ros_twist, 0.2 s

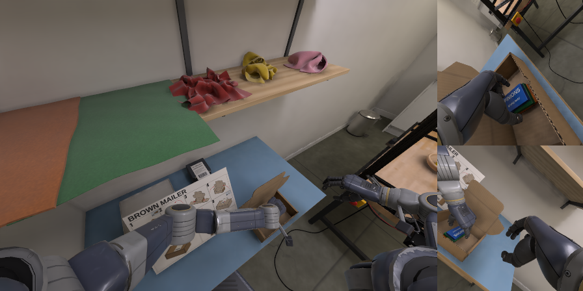R 391 -451 1049, 28 26 -93, 69 62 38, 36, tips 14 21 124, 23 72 125, 7 72 125, -10 40 66, -21 39 59. L 382 -260 849, 18 11 -98, -52 86 0, 51, tips 15 -2 124, 15 -92 126, 6 -43 74, -10 -41 65, -22 -40 59. Base. Head 0 45. Camera 114 -4 1592, 71 0 -71, 0 -100 0

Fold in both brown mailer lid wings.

right_twist: {linear: {x: 0.000, y: 0.000, z: 0.000}, angular: {x: 0.00, y: 0.00, z: 0.00}}
right_gripper: {position: 0.036}
right_thumb: {thumb_x: 0.000, thumb_y: 0.000, thumb_z: 0.000}
right_index: {index_x: 0.000, index_y: 0.000, index_z: 0.000}
right_middle: {middle_x: 0.000, middle_y: 0.000, middle_z: 0.000}
right_ring: {ring_x: 0.000, ring_y: 0.000, ring_z: 0.000}
right_little: {little_x: 0.000, little_y: 0.000, little_z: 0.000}
left_twist: {linear: {x: -0.015, y: -0.010, z: 0.208}, angular: {x: 0.01, y: -0.04, z: 0.00}}
left_gripper: {position: 0.051}
left_thumb: {thumb_x: 0.000, thumb_y: 0.000, thumb_z: 0.000}
left_index: {index_x: 0.000, index_y: 0.000, index_z: 0.000}
left_middle: {middle_x: 0.000, middle_y: 0.000, middle_z: 0.000}
left_ring: {ring_x: 0.000, ring_y: 0.006, ring_z: 0.000}
left_little: {little_x: 0.000, little_y: 0.000, little_z: 0.000}
cmd_vel: {linear: {x: 0.000, y: 0.000}, angular: {z: 0.00}}
head: {pan: 0.00, tilt: 0.00}
